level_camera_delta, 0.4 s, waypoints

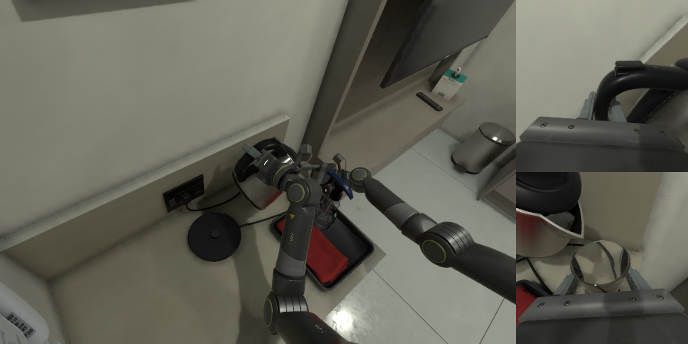R 242 744 616, -83 43 35, 39 0 92, 78. L 41 542 532, -62 16 77, 55 78 28, 24. Camera 1531, 9 76 64, 99 -11 0

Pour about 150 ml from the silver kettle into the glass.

R501502499500500500496 L510494504497501506476
